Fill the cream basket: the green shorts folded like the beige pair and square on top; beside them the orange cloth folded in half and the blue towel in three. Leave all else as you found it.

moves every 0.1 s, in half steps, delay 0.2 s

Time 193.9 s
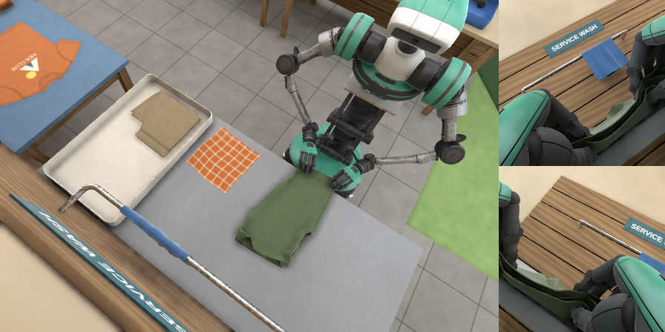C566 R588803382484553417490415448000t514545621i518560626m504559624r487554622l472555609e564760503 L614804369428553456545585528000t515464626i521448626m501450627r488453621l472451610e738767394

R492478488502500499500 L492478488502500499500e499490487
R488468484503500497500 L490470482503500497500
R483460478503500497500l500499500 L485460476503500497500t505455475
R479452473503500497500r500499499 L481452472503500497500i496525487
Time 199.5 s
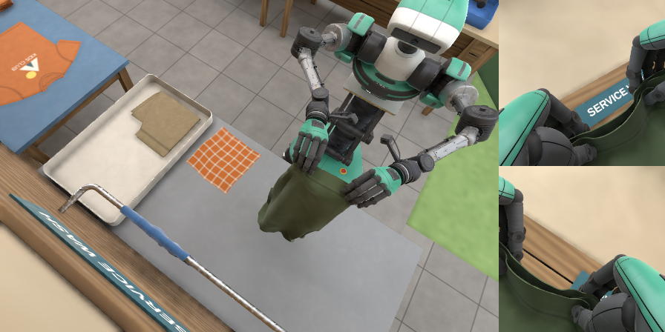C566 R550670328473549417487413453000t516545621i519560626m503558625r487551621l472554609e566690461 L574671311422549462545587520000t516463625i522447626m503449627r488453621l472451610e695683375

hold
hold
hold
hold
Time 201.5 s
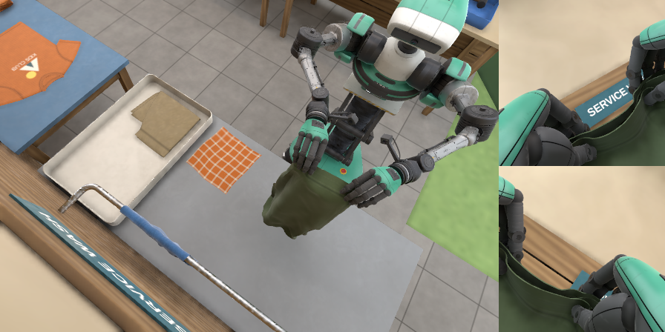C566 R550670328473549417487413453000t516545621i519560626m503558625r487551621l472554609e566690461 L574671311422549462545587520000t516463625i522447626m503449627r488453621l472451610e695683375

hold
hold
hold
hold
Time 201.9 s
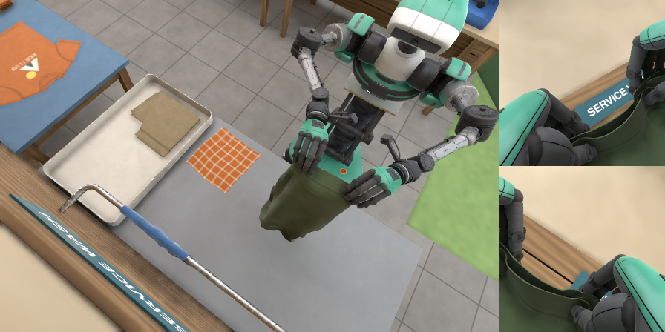C566 R550670328473549417487413453000t516545621i519560626m503558625r487551621l472554609e566690461 L574671311422549462545587520000t516463625i522447626m503449627r488453621l472451610e695683375

hold
hold
hold
hold
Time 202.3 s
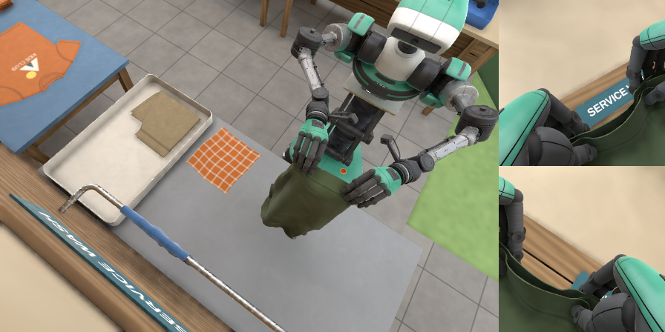C566 R550670328473549417487413453000t516545621i519560626m503558625r487551621l472554609e566690461 L574671311422549462545587520000t516463625i522447626m503449627r488453621l472451610e695683375

hold
hold
hold
hold
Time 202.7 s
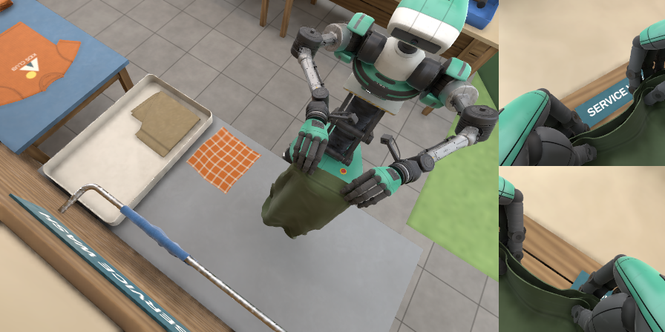C566 R550670328473549417487413453000t516545621i519560626m503558625r487551621l472554609e566690461 L574671311422549462545587520000t516463625i522447626m503449627r488453621l472451610e695683375

hold
hold
hold
hold
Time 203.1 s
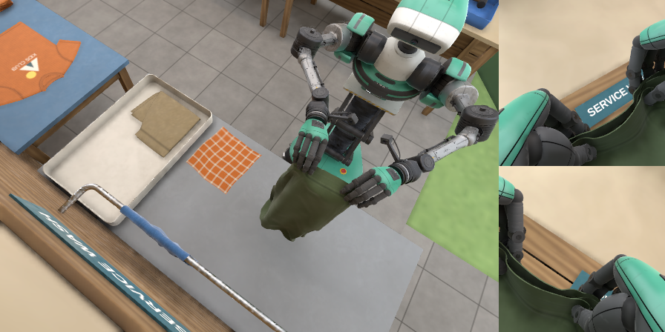C566 R550670328473549417487413453000t516545621i519560626m503558625r487551621l472554609e566690461 L574671311422549462545587520000t516463625i522447626m503449627r488453621l472451610e695683375

hold
hold
hold
hold
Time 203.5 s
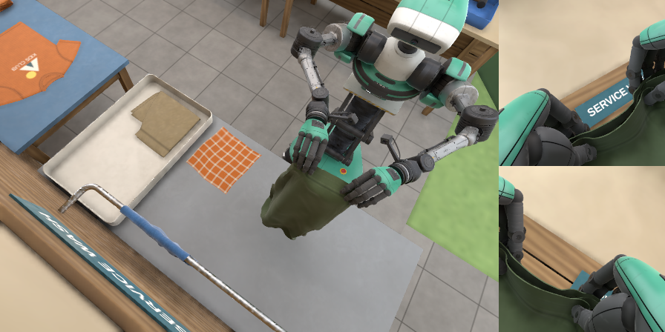C566 R550670328473549417487413453000t516545621i519560626m503558625r487551621l472554609e566690461 L574671311422549462545587520000t516463625i522447626m503449627r488453621l472451610e695683375

hold
Re501494502
R501500502 L501500502
hold
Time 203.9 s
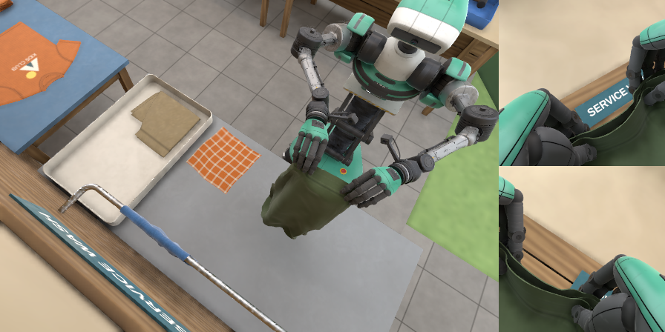C566 R550670328473549417487413453000t516545621i519560626m503558625r487551621l472554609e566690461 L574671311422549462545587520000t516463625i522447626m503449627r488453621l472451610e695683375

Re498496501 Le502502496
Re500492503 L500500500e502500496
Re500490503 Le502498496
Re498494501 Le502502496
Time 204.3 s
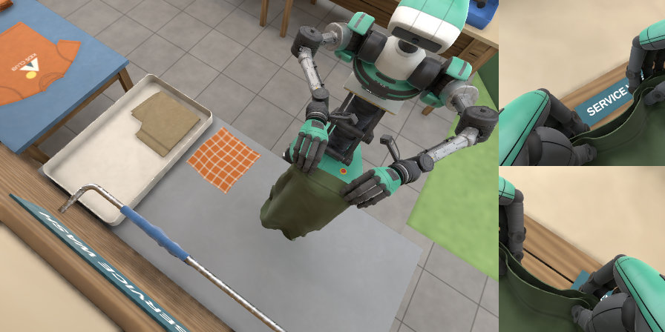C566 R550670327473549417487413453000t516545621i519560626m503558625r487551621l472554609e566690461 L574672311422549462545587520000t516463625i522447626m503449627r488453621l472451610e695684375

Re500490503 Le503498495
Re500490503 Le503498495
Re500488503 Le503496497
R501504502e500492503 L503502500499500498500e502498496
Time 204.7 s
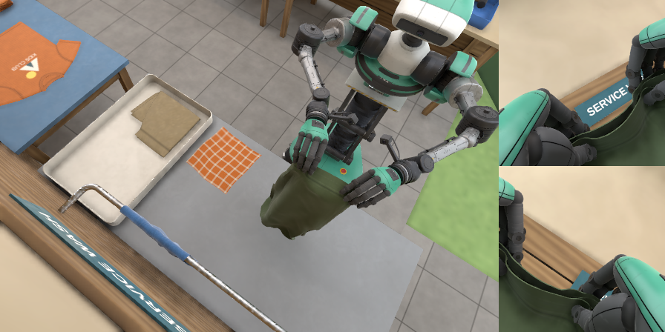C566 R550670328473549417487413453000t516545621i519560626m503558625r487551621l472554609e566688461 L574672311422549462545587520000t516463625i522447626m503449627r488453621l472451610e695683374

Re500492503 Le502498496
Re500490503 Le500496497
Re503492503 Le502498499
Re501494502 Le503498500
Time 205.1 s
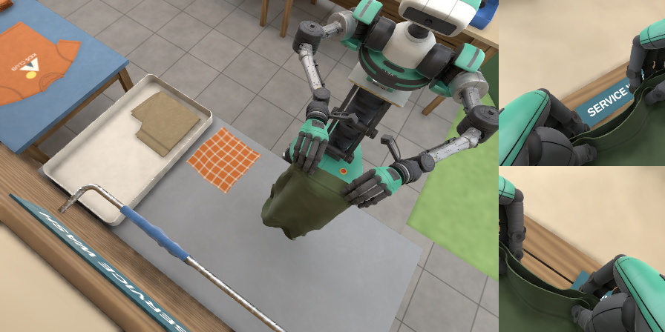C566 R550670328473549417487413453000t516545621i519560626m503558625r487551621l472554609e566685462 L574672311422549462546587519000t516463625i522447626m503449627r488453621l472451610e696682374

Re501492502 Le503496500
Re501490502 Le500494503
R501496502e504490502 L503496500e500494503
Re503490503 Le497494503
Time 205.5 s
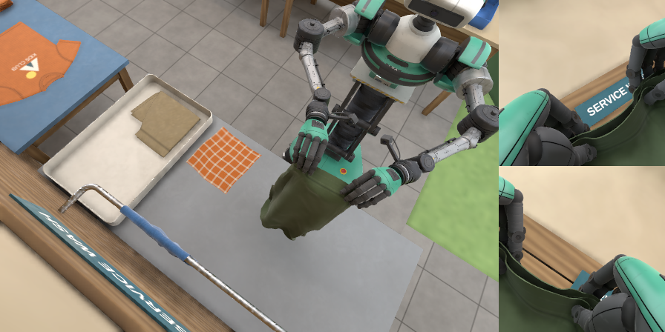C566 R550670328473549417487413453000t516545621i519560626m503558625r487551621l472554609e566683462 L574672311422550462546587519000t516463625i522447626m503449627r488453621l472451610e696681374

R501500502e503490503 Le498496504
R501500502e503490503 Le498496504
Re503490503 L500500500e498494504
R501498502e504492502 Le498492504
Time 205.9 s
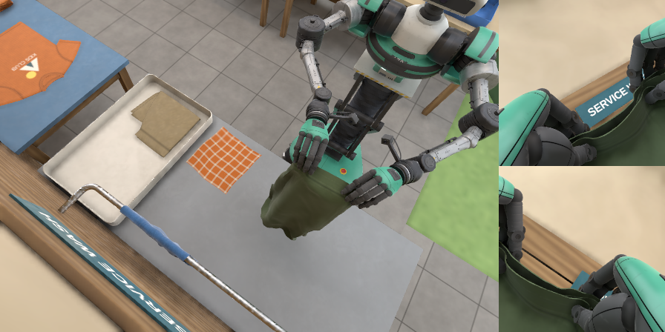C566 R550670328473549417487413453000t516545621i519560626m503558625r487551621l472554609e567681462 L575672311422550462546587519000t516463625i522447626m503449627r488453621l472451610e696680374

Re504492502 Le498492504
Re504490502 Le498492504
Re504492502 Le498492504
R501496502497500500500e504492502 Le498492507
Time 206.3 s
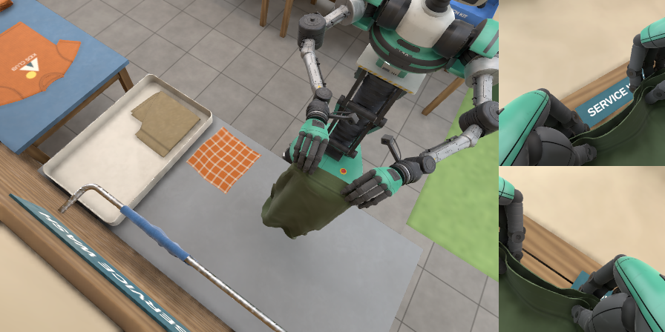C566 R550670328473549417487413452000t516545621i519560626m503558625r487551621l472554609e568678463 L574672311422549462546587519000t516463625i522447626m503449627r488453621l472451610e696678375

Re506490500 Le497490505
Re506492500 L501498502e498490504
Le497496503
hold
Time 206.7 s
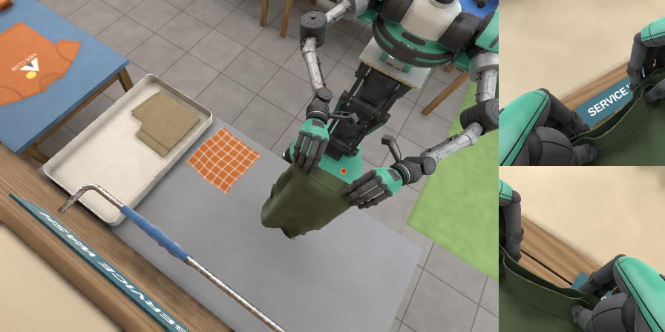C566 R550670328473548417487413453000t516545621i519560626m503558625r487551621l472554609e569676463 L574671311422549462545587519000t516463625i522447626m503449627r488453621l472451610e695676376

hold
L500496500
hold
hold
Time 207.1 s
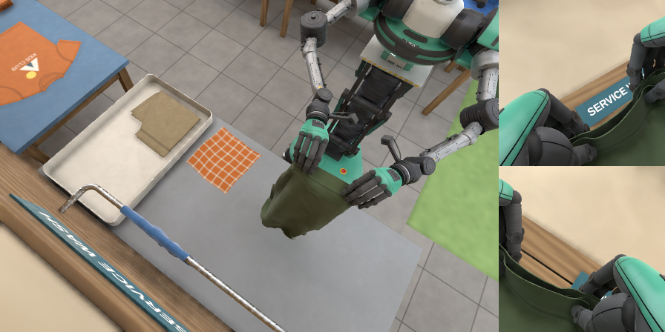C566 R550670328473549417487413453000t516545621i519560626m503558625r487551621l472554609e569677463 L574672311422550462546587519000t516463625i522447626m503449627r488453621l472451610e695676377

hold
hold
hold
hold
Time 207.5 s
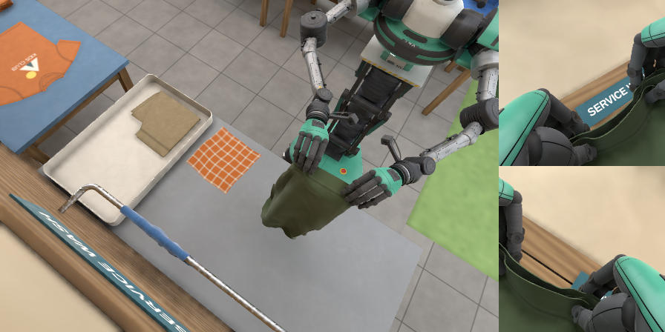C566 R550670328473549417487413453000t516545621i519560626m503558625r487551621l472554609e569677463 L574672311422549462546587519000t516463625i522447626m503449627r488453621l472451610e695676377

hold
hold
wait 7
Re506520498
Re512536495
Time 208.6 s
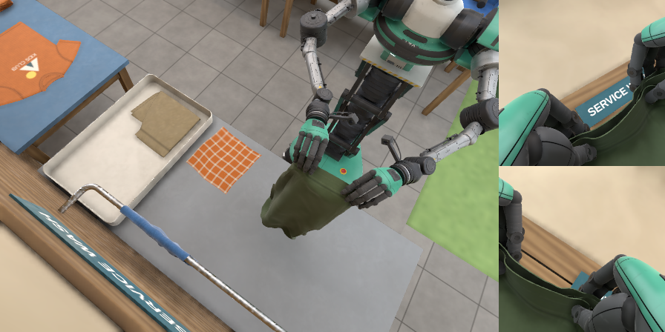C566 R550670328473549417487413453000t516545621i519560626m503558625r487551621l472554609e569676463 L574672311422549462546587519000t516463625i522447626m503449627r488453621l472451610e695676377

Re515538492
R501496502500500500500e516536494
Re519536491
Re520534490
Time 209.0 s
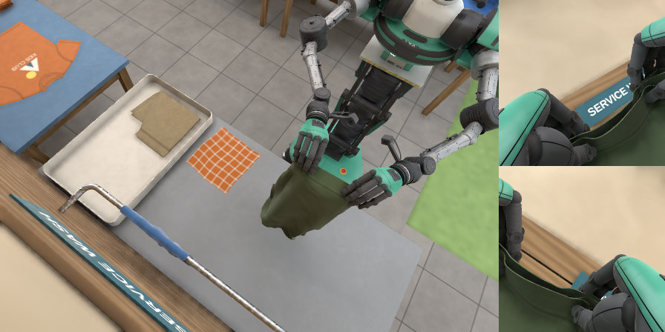C566 R550670328473549417487413453000t516545621i519560626m503558625r487551621l472554609e572684462 L574672311422549462546587519000t516463625i522447626m503449627r488453621l472451610e695676377

Re520530490
R501498502500500500500e517524493
R503500503503498500500e506510498 L503498503502500499500
R504496505504498499500 L502496506503500497500
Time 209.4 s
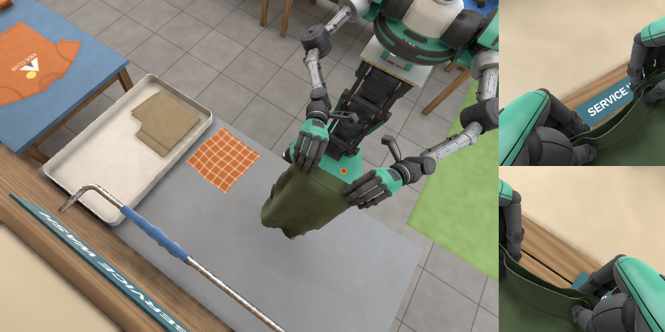C566 R550670328473549417487413453000t516545621i519560626m503558625r487551621l472554609e575688460 L574671311422549462546587519000t516463625i522447626m503449627r488453621l472451610e695676377

R505494509507496496500 L504494510506500495500
R506494510512494495500 L506494513509500492500
R506492513516494494500 L509492513513500491500
R509494516519492491500 L509494519516500488500
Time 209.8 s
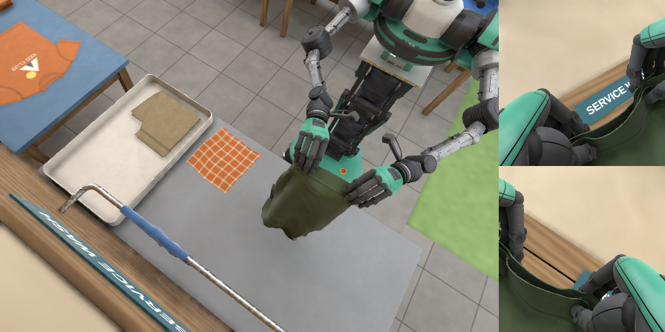C566 R551670328475552418486414450000t516545621i519560626m503558625r487551621l472554609e574688461 L575672312423552463547585521000t516463625i522447626m503449627r488453621l472451610e696673376

R510494518522490489500 L510492520519500486500
R509494519525490489500 L510492520521502484500
R512494519525490489500 L511494522522502483500
R511494522526488488500 L513496523524502482500
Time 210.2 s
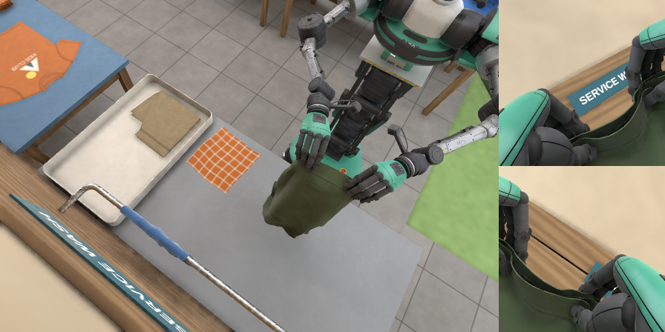C566 R553670331483563424484423439000t516545621i519560626m503558625r487551621l472554609e568678464 L576671315427562470554578531000t516463625i522447626m503449627r488453621l472451610e700661375

R511492522528488486500e494448502 L513496523524500482500
R511490522528488486500 L516492518523498480500
R514492519525488486500 L516490518521500482500e470430545
R513496518525488486500l500499500 L516490515521500482500e487466525
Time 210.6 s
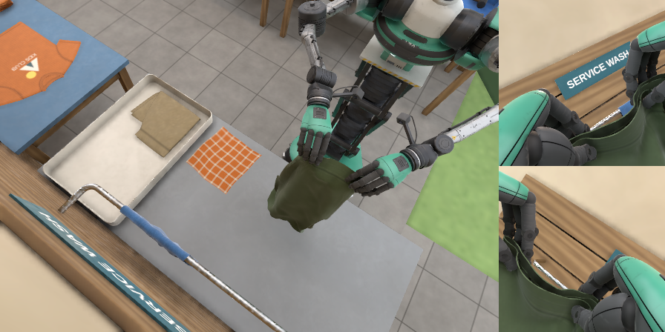C566 R555669335495577437483437424000t516545621i519560626m503558625r487551621l472554609e566667466 L579670320435574482563566542000t516463626i522447626m503449627r488453621l472451610e698640380

R515494517526488488500 L515498517524500482500e493484514
R516492515526488488500 L513494515524500482500e492486512
R513494515526488488500 L513496518522500483500e491490511
R509494516525490489500 L512492516521500484500i496525488m503515492e491494508
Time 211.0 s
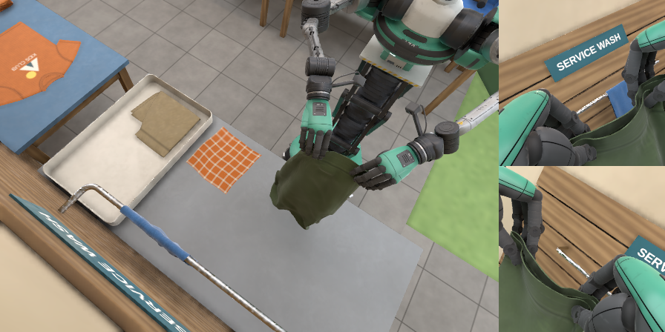C566 R558668340507587452485453413000t516545622i519560626m503558625r487551621l472553609e568662464 L583668324445584493570550551000t516463626i522447626m503449627r488453621l472451610e694630387

R509494516520492490500 L510494518519500486500e490496506
R508494515519492491500 L509494513516500488500e490498506
R508496512515494492500 L508496512515500490500e491500505
R508496509513494494500 L508498509511500491500i497526487e491502502
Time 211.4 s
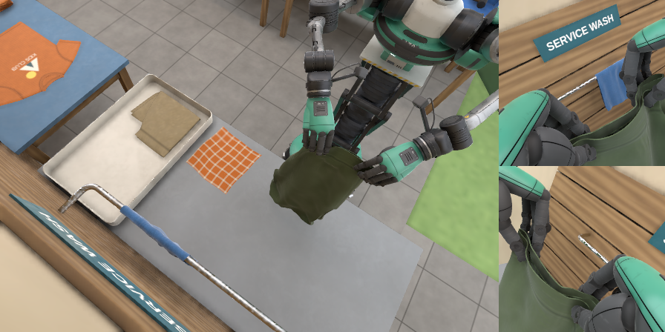C566 R561668344519593470489472405000t516545622i519560626m503558625r487551621l472553609e574656457 L586668328457590508575531558000t516463626i522447626m502450627r488453621l472451610e692628389

R505496506510496496500 L504496507508500493500e496502501
L502498506505500496500e499504498
hold
R500498503500500500500
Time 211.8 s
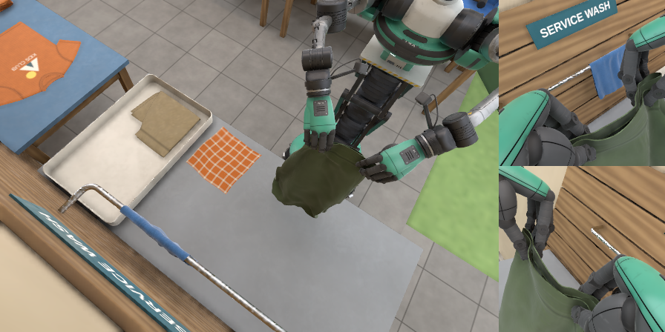C566 R563668345524595478492480402000t516545622i519560626m503558625r487551621l472553609e577654454 L587668329461591514576523560000t515463626i521447626m502450627r488453621l472451610e691628389

hold
hold
hold
hold
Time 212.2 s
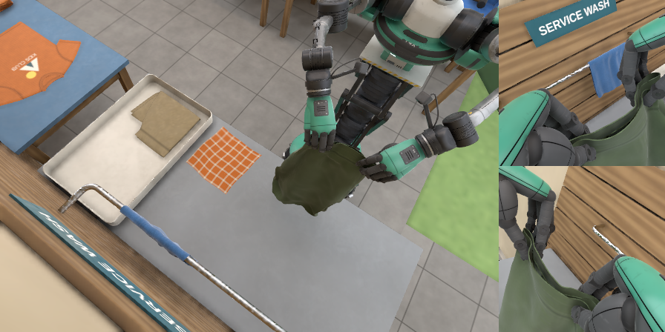C566 R563668346524595479492480402000t516545622i519560626m503558625r487551621l472553609e578654454 L587668330462591514576522561000t515463626i521447626m502450627r488453621l472451610e691629389

L503498500
R501496502
L501496502
hold
